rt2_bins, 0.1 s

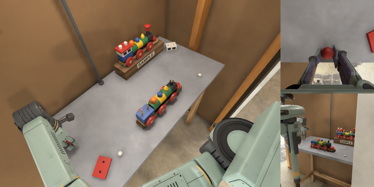R 711 324 49, 0 0 -100, -100 -1 0, 34. Base. Camera 303 227 667, 46 -38 -81, -72 -69 -9

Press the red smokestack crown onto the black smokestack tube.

0 122 109 135 128 128 128 203 128 128 128
